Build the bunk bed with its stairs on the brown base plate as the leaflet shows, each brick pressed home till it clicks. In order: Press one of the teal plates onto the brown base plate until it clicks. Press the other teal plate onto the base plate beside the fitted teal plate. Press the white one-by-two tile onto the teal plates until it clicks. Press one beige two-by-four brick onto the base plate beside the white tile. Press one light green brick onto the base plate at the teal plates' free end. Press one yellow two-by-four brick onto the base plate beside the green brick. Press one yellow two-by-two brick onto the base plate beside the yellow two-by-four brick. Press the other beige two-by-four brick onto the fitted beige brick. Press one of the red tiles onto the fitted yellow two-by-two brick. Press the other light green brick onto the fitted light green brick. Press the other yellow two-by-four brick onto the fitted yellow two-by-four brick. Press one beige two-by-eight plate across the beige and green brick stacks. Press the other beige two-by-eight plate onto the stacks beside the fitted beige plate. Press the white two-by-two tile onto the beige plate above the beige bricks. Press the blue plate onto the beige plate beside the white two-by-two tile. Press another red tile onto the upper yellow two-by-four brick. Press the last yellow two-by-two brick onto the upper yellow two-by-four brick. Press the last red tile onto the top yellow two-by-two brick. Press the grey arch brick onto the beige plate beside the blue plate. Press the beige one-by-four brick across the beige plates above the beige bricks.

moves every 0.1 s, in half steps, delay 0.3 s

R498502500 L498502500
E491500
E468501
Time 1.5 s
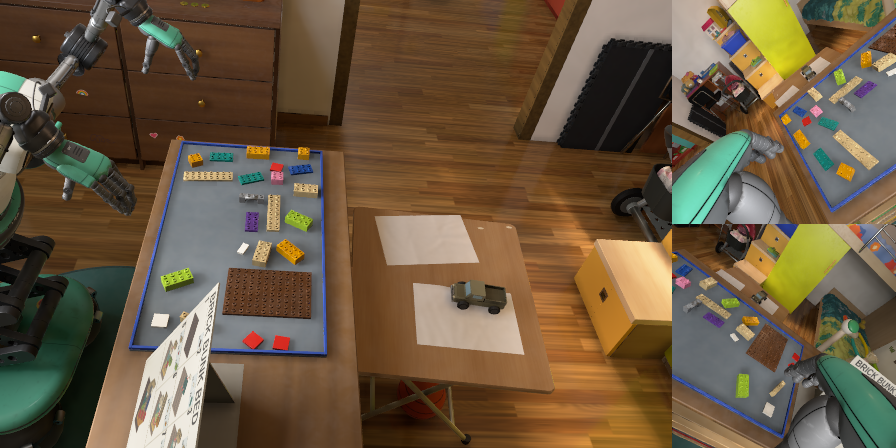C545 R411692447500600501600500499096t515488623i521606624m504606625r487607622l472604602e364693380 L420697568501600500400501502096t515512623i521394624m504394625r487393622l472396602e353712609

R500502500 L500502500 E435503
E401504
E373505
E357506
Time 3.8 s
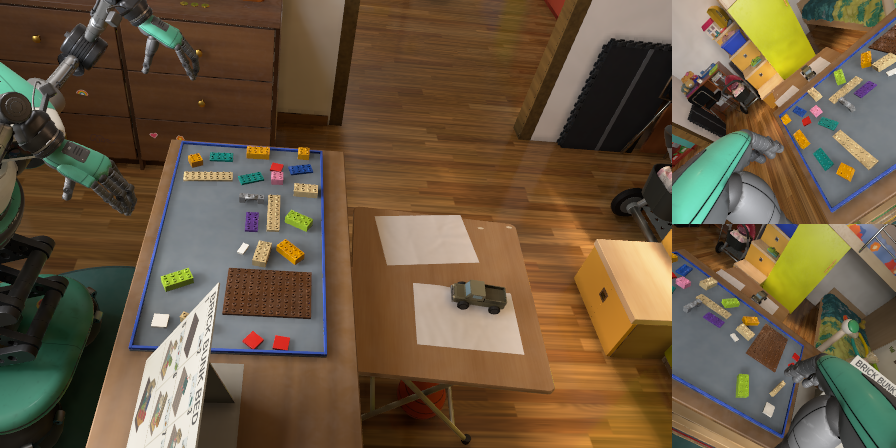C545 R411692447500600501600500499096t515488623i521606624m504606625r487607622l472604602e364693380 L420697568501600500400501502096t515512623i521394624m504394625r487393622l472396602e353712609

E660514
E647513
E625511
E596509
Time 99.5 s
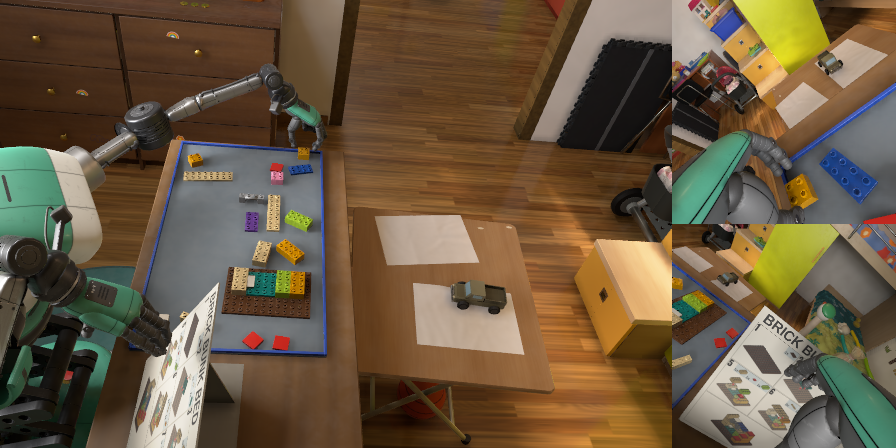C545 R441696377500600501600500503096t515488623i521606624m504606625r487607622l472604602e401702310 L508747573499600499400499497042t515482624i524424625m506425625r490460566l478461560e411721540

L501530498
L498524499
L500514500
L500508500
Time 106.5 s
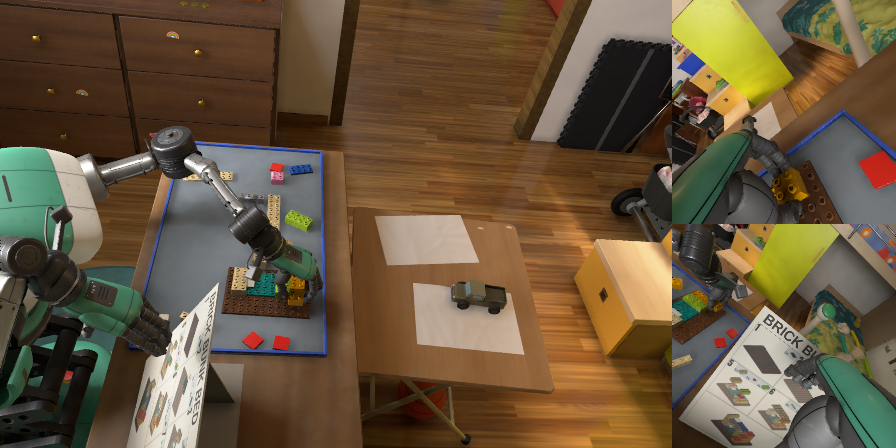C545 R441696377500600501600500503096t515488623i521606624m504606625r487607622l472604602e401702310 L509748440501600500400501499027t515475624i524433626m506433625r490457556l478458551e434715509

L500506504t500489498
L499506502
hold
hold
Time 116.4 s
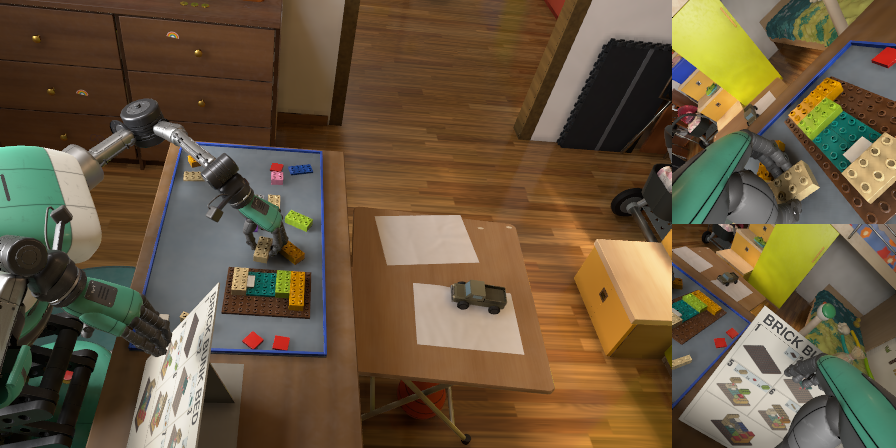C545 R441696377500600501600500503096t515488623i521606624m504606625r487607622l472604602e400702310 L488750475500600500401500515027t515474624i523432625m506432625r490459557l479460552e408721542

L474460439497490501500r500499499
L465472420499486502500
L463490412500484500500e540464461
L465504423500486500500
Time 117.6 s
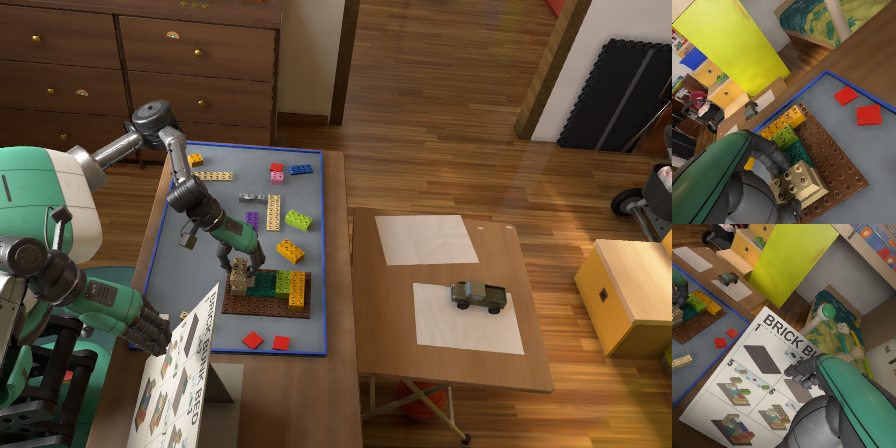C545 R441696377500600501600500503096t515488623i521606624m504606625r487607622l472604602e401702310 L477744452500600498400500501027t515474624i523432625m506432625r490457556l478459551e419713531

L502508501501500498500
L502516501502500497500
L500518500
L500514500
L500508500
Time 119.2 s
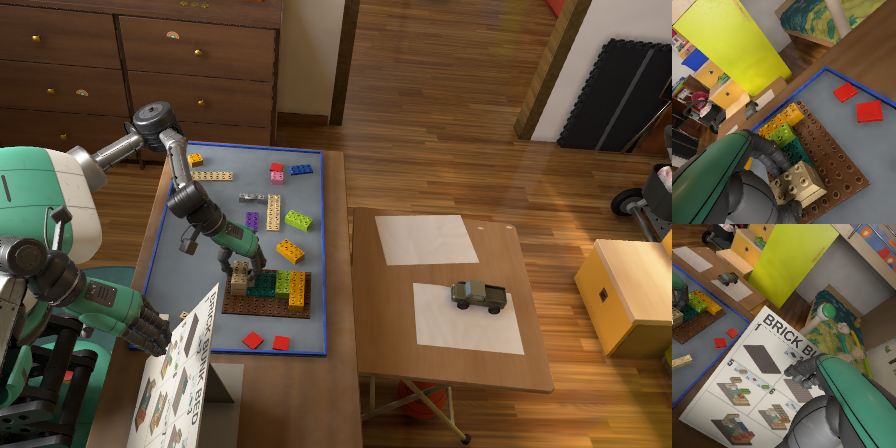C545 R441696376500600501600500503096t515488623i521606624m504606625r487607622l472604602e400702310 L477746452501600500400501501029t515476624i524431625m506432625r490457556l478459551e419714531

L477486503521498508500m500496500r500502502l500501502
L471500501526498511500t500502500i500498500r500502506l500501503e514468473
L473502502526498511500r500500505l501503504e511470474
L482510503516498508500r500500503l501501505e507482485
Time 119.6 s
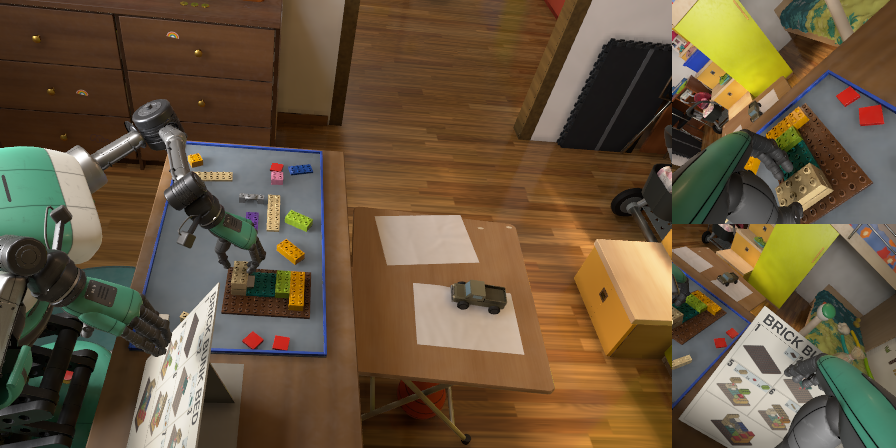C545 R440696377501600501600499503096t515488623i521606624m504606625r487607622l472604602e401702310 L476740452499600504400499501035t515478624i524428625m506429625r490457556l478459551e420712530

L493522500r500500502
L498528499r500500502l500499503
L494536499r500500502l500500502
L494542499r500500502
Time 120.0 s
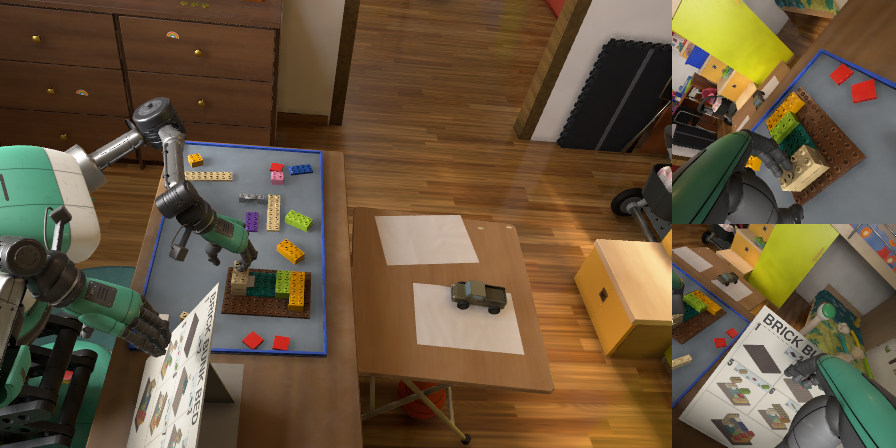C545 R440696376500600501600499503096t515488623i521606624m504606625r487607622l472604602e400702310 L471741453494598519400494499038t515480624i524427625m506426625r490459561l479461556e422707525

L494544499i501497502
L496544500i502497502r500500501
L495538501r500501501
L498518503
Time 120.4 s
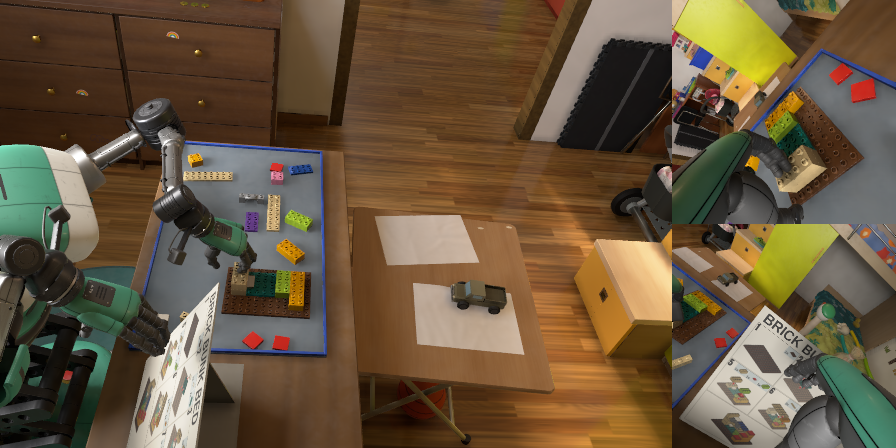C545 R440696376501600501600499503096t515488623i521606624m504606625r487607622l472604602e400702310 L471743453497598518400497498037t515480624i522428624m506426625r490459564l478461559e422708525

L502498504i503496503
L502486504i503497502
L501480503i503496502
L500482500i501498500
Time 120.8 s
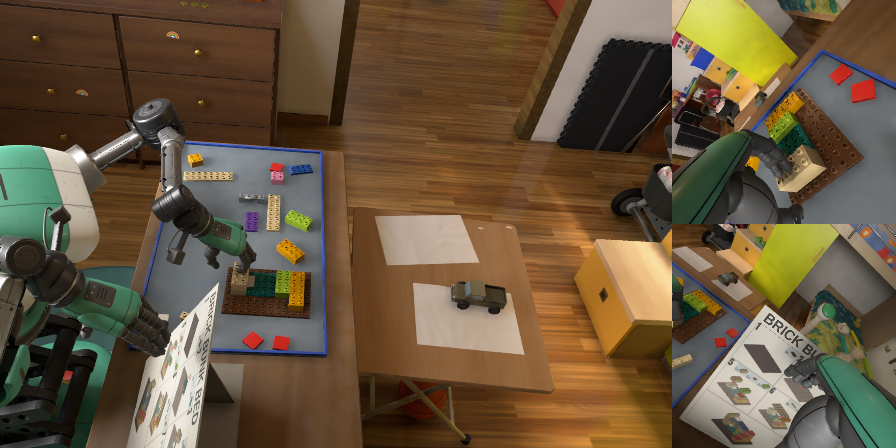C545 R440696376500600501600500503096t515488623i521606624m504606625r487607622l472604602e400702310 L471742453496598518400497498038t515480624i523427625m506426625r490460565l478461559e422709526

Li499501499
Li498502499
Lr500500501
hold
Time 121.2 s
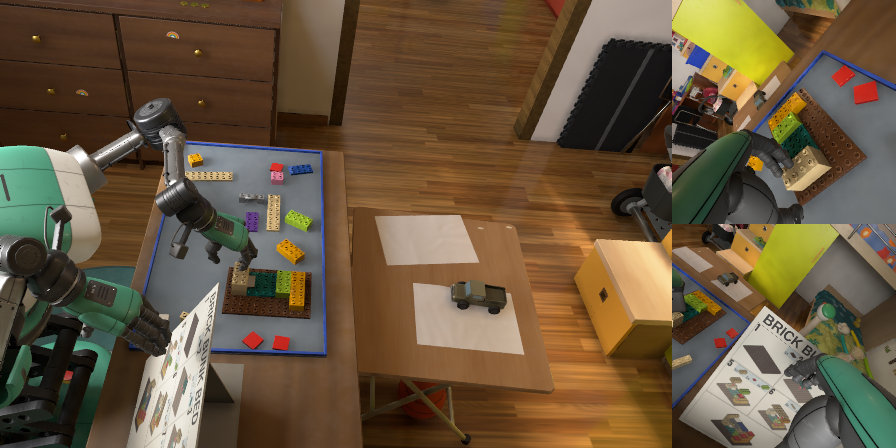C545 R440696377501600501600499503096t515488623i521606624m504606625r487607622l472604602e400702310 L471739453494598519400494499039t515480624i526424627m506426625r490460565l478461559e422708525

hold
L498496499
L500492500
hold
L499500502
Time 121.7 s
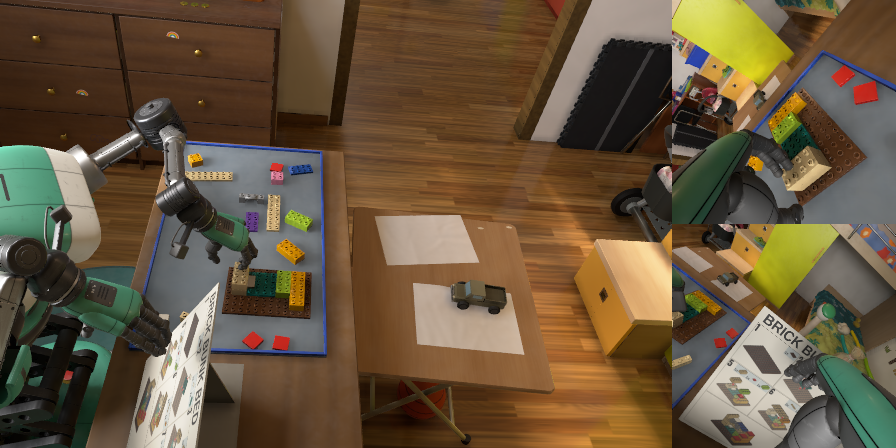C545 R441696377501600501600499503096t515488623i521606624m504606625r487607622l472604602e400702310 L471739453493598519400493499038t515480624i524426626m506426625r490460566l478461559e423707525

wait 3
Lt500504501i499496501m500504498
L500502500t500513502i497485502m499517487
Lt500524500i496478500m499529467e498490496
Lt501526498i495475497m500523459
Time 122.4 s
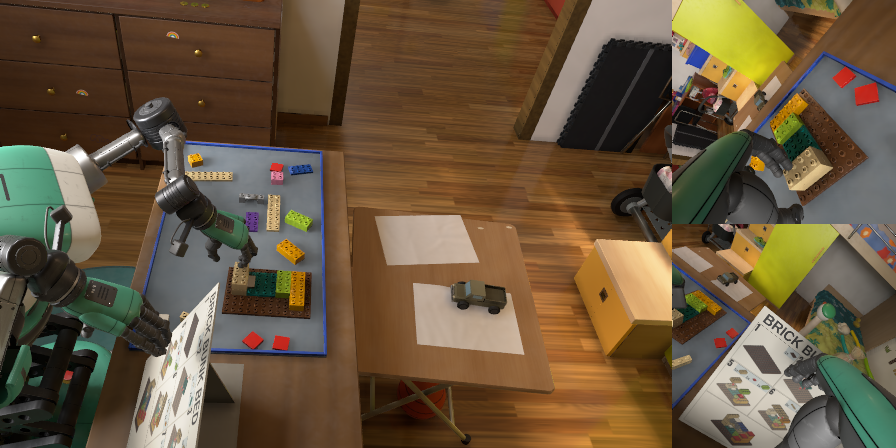C545 R441696377500600501600500503096t515488623i521606624m504606625r487607622l472604602e400702310 L471738453493598519400493499038t515480624i524426626m506426625r490460566l478461559e422707524

Lt500519497i494483496m501511466
Lt500510498m501502485
Lm500501494
Lm500500497
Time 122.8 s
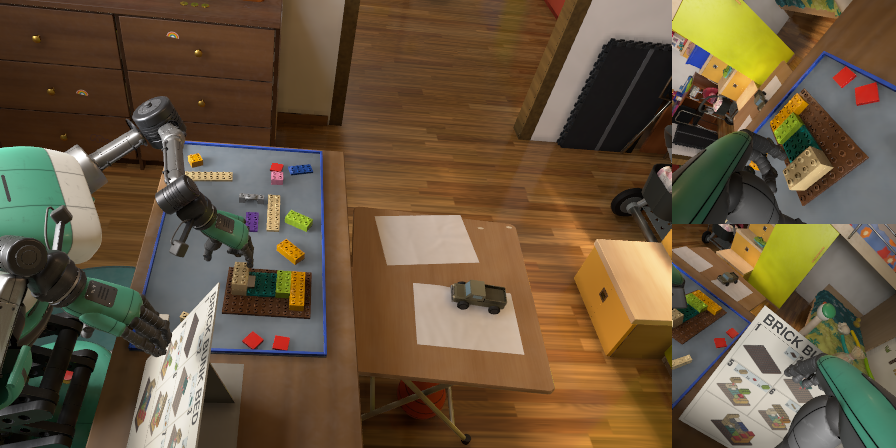C545 R441696376500600501600500503096t515488623i521606624m504606625r487607622l472604602e401702310 L471738453493598519400493499058t515502625i520403626m505455593r490460566l478461559e422706524

L501502498t500498501i500503501
L505490491t500492501i500508502
L511478481t500489501i500511501
L520466463t500487501i500512500
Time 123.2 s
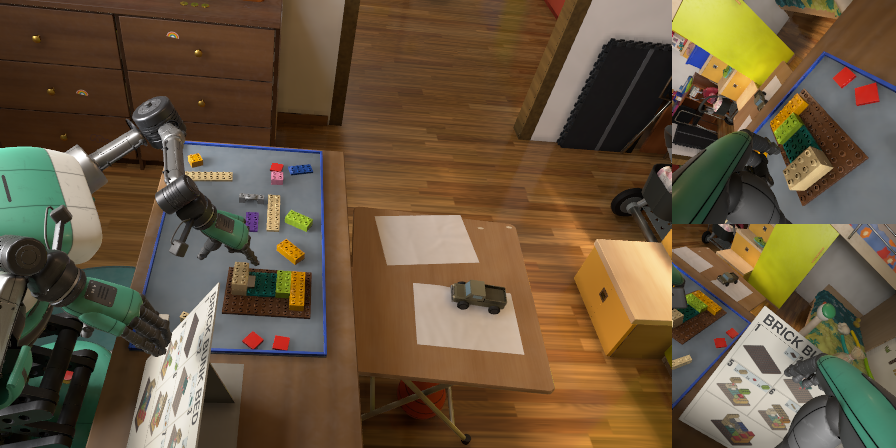C545 R441696377500600501600499503096t515488623i521606624m504606625r487607622l472604602e401702310 L471737453493598519400493499071t515512623i515394624m506457575r490460566l478461559e422706524

L529460452i500512493
L528466454498504499500i500513486
L523476462498508499500t500499497i501512484
L520480468495516497500t500495493i500505491
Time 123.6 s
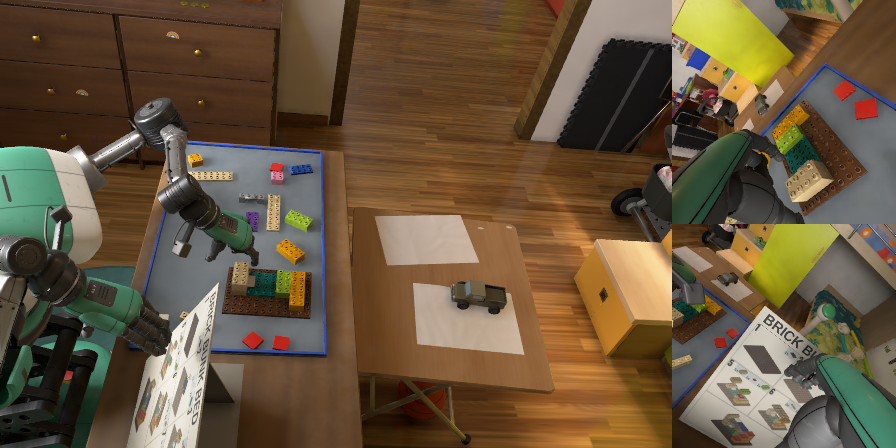C545 R441696377500600500600500503096t515488623i521606624m504606625r487607622l472604602e401702310 L473733449493598519400493499054t515501626i515407625m506457575r490460566l478461559e424704520

L519482465493524496500t500490485i500503495e504492486
L522484460490532496500t500489484e504496490
L523486458488534497500t500492492i500501499
L526492457488534497500t500494501i501508498m500500498r500500498l501500499
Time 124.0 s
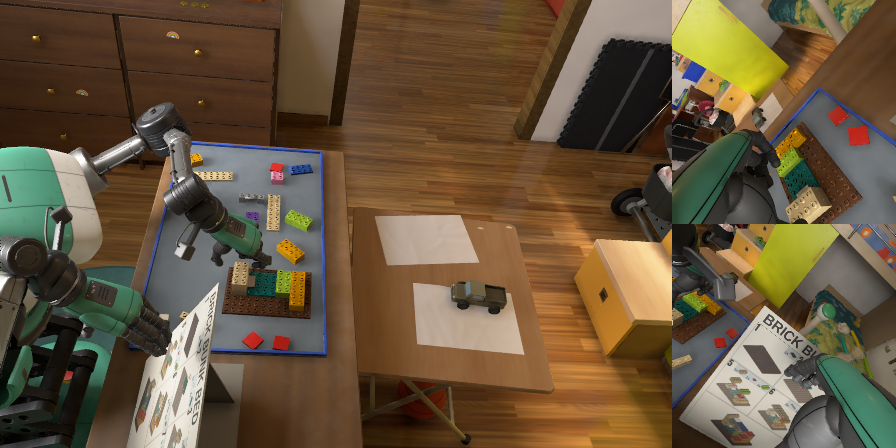C545 R441696377500600501600500503096t515488623i521606624m504606625r487607622l472604602e401702310 L479726440495598517400494507038t515492621i516422609m506457575r490460566l478461559e428701512

L526498457489534498500t501499497i500501500m500500499r500499500l501500500
L526504457489536498500t500497497i500503499r500500499
L526514457488536500500t501491495i501507498m500500497r500500497l500500498
L526536457488534500500t500501499i500497501m500500501r500500501l500500501
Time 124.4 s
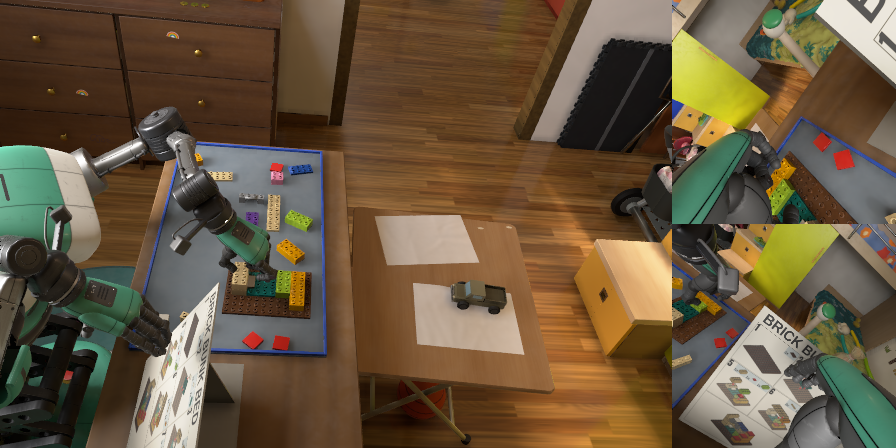C545 R441696377500600501600499503096t515488623i521606624m504606625r487607622l472604602e400702310 L483723430500599511405497531024t515482611i517428606m506457574r490460565l479461559e429702509

L524560461488530500500
L517584473492522502500r500500502e512544503
L509596485495514501500e505538510
L502594492
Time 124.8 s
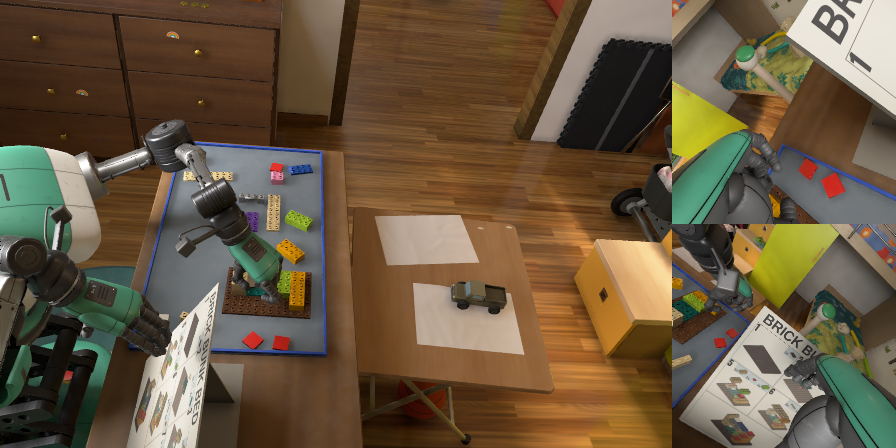C545 R441696376501600501600499503096t515488623i521606624m504606625r487607622l472604602e400702310 L488726422501600504414499552018t516477606i517431606m506457572r490460564l479461558e433708506

L499582497
L497564501
L499542502
L500524500
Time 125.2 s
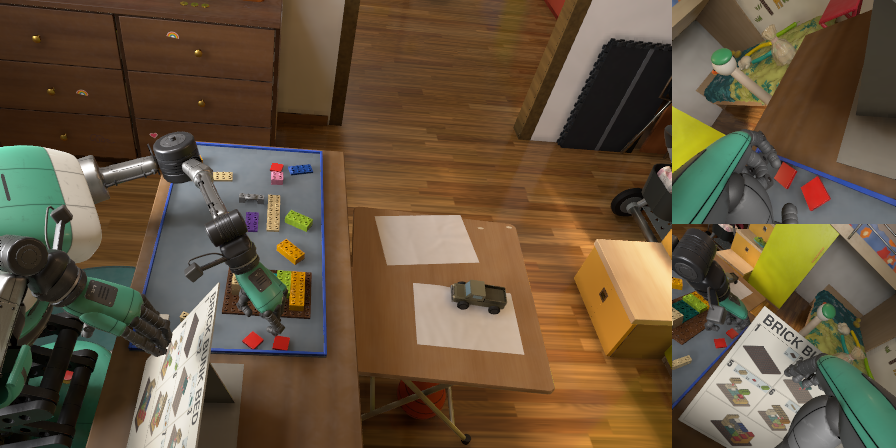C545 R441696377501600501600499503096t515488623i521606624m504606625r487607622l472604602e400702310 L491746417500600500421500561027t516482607i517424608m506457574r490460566l479461560e435717508

L500516500
L499510502
hold
hold
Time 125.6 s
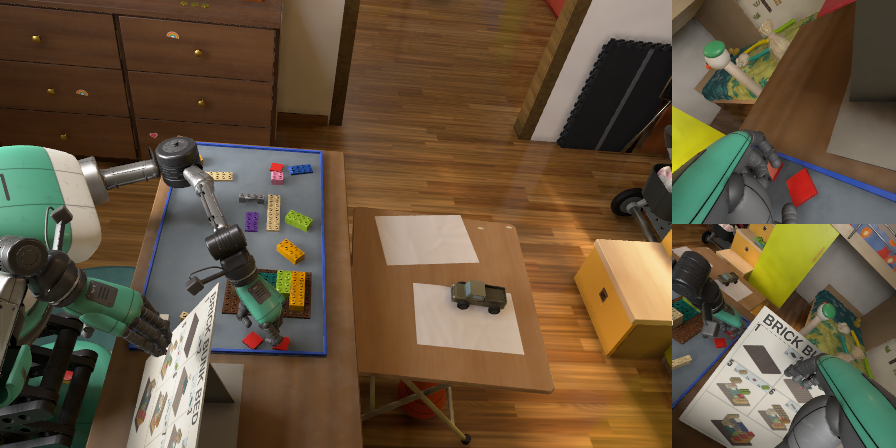C545 R441696377500600501600500503096t515488623i521606624m504606625r487607622l472604602e400702310 L491754417501600500421501561027t516482607i517424608m506457574r490460566l479461560e435722509

L498500499
hold
hold
hold
L498500499
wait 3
L495514501
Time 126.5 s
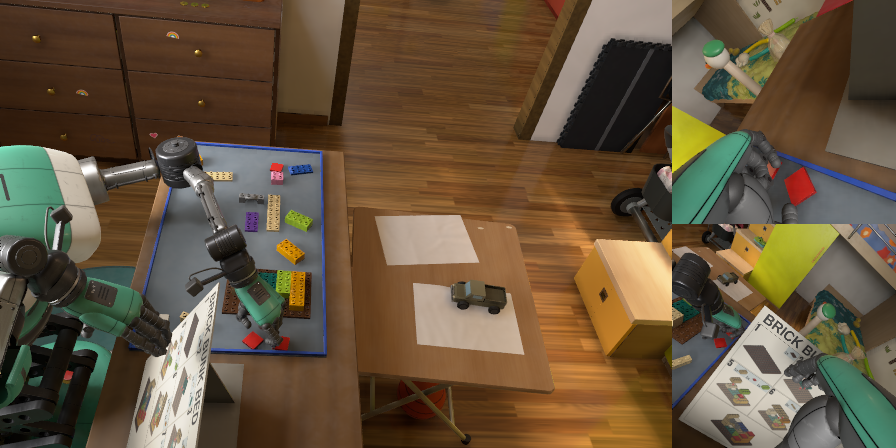C545 R441696377500600501600500503096t515488623i521606624m504606625r487607622l472604602e400702310 L490755417501600500421500561027t516482607i517424608m506457574r490460566l479461560e435722509

L489526503
L492530502
L497522501
hold
hold
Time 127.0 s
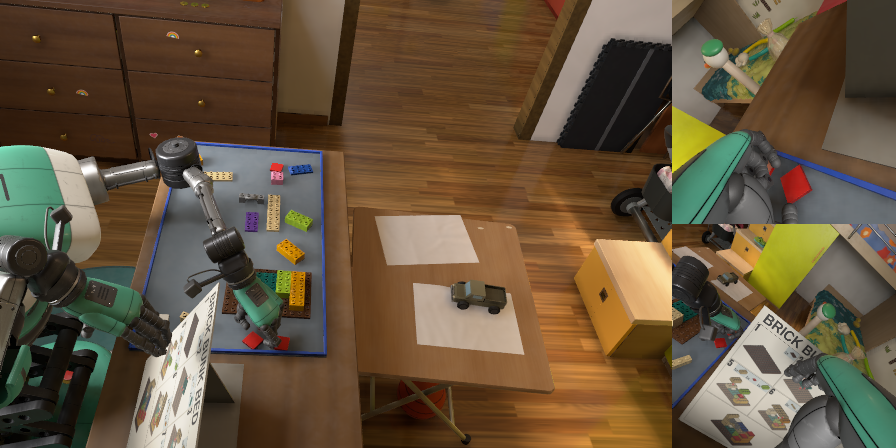C545 R441696376500600501600500503096t515488623i521606624m504606625r487607622l472604602e400702310 L489757417501600500421501561027t516482607i517424608m506457574r490460566l479461560e435723510

L500508500501500503500
Li499500500
hold
L498506499
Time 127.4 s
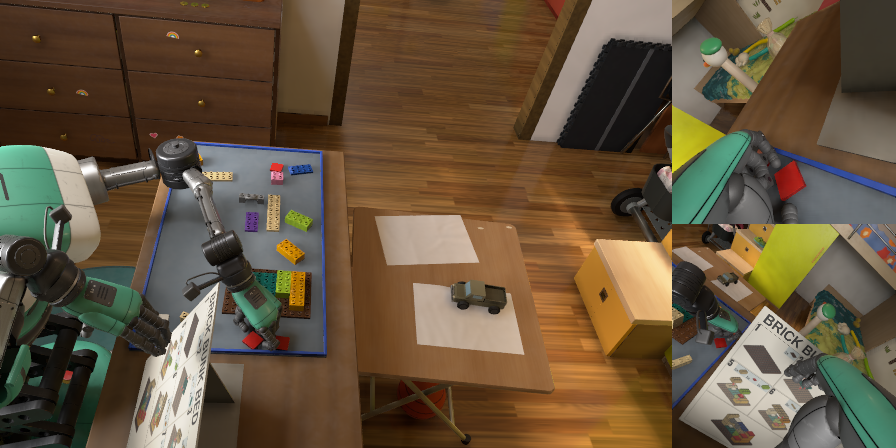C545 R440696377501600501600499503096t515488623i521606624m504606625r487607622l472604602e400702310 L489759418501600499421501561027t516482607i516424607m506457574r490460566l479461560e435724511

L498502499
L498498499t500497500i500503501
L500496500t501495500i501505501
Li501505500
Li501505500
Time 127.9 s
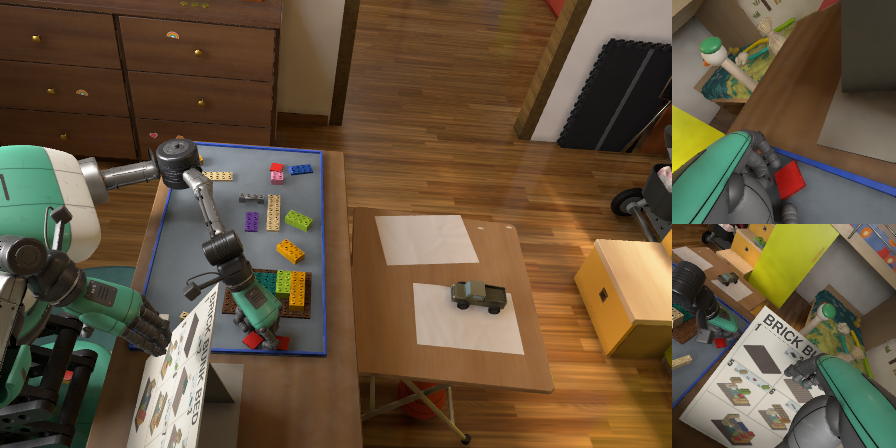C545 R441696377500600501600500503096t515488623i521606624m504606625r487607622l472604602e400702310 L489759418501600499421501561027t516482607i516424607m506457574r490460566l479461560e435724511

L498502499i500505500
Lt500499500i500505500
Lt500497500i500505500
Lt500496500i501505500
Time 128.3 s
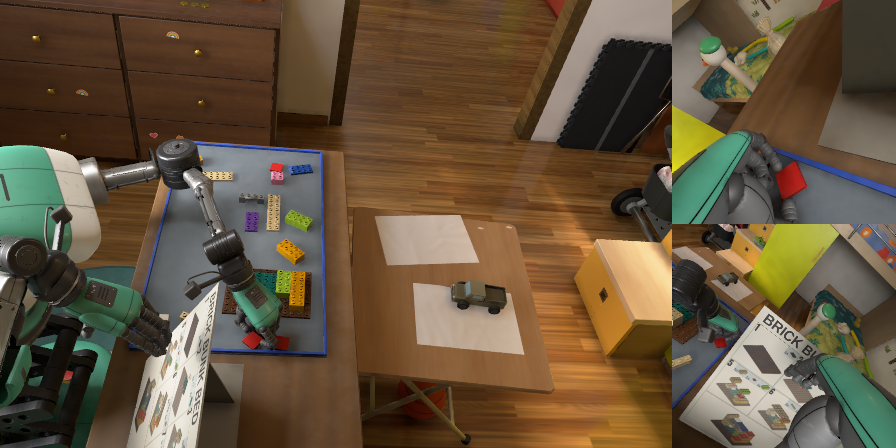C545 R441696376500600501600500503096t515488623i521606624m504606625r487607622l472604602e400702310 L489758418500600500421500561019t517477607i517430608m506457574r490460566l479461560e435724510

Lt500499499i501502499
Lt500496498i501505497m500500498r500500498l500500498
Lt500492497i501508496m500500497r500500497
L500502500i501509496m500500497r500500497l501500497
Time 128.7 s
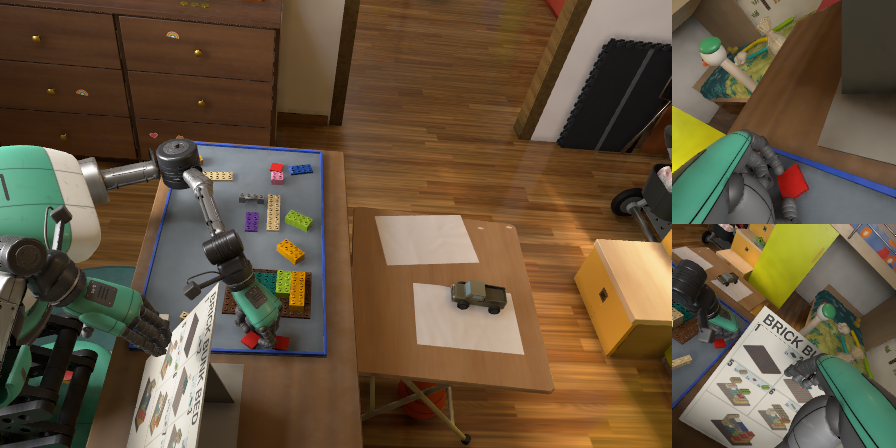C545 R441696377500600501600499503096t515488623i521606624m504606625r487607622l472604602e400702310 L489758418500600500421500561016t517476607i517434609m506457574r490460566l479461560e435724510

Lm500500497r500500497
Lm500500497r500500497l501499497
Lm500500497r500500497
hold
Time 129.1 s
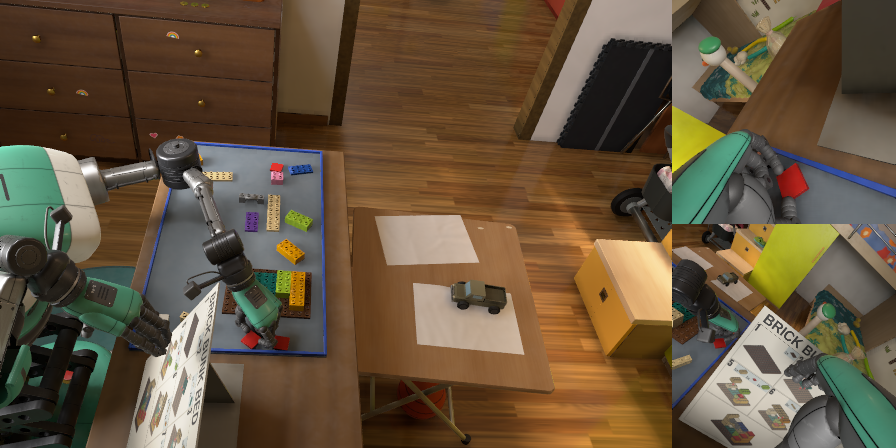C545 R441696377500600501600500503096t515488623i521606624m504606625r487607622l472604602e400702310 L489758418500600500421500561015t517476607i517434608m506457571r490460563l479461557e435724510

Lm500500497r500500497l500500498
L500498500
L500492500t501492496m500500497r500499497l500500498
L500484500
L500480500m500499498l500499498e499480497
